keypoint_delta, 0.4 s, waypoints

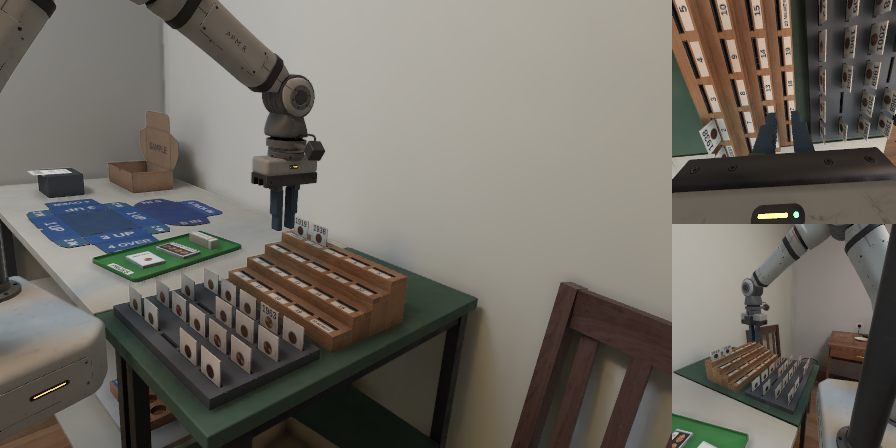R -78 243 815, 0 100 0, -74 0 -68, 17. Base. Camera 1238, 2 28 96, 100 -8 0

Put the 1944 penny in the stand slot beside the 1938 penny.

R440527382498501500499501499 B500500500
